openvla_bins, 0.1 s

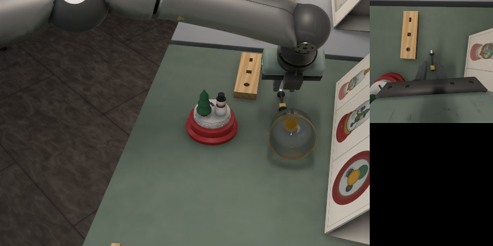R 207 -79 931, 6 33 94, 100 3 -7, 23. Camera 633, -2 -74 -67

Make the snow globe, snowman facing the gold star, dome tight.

128 128 128 128 128 128 52
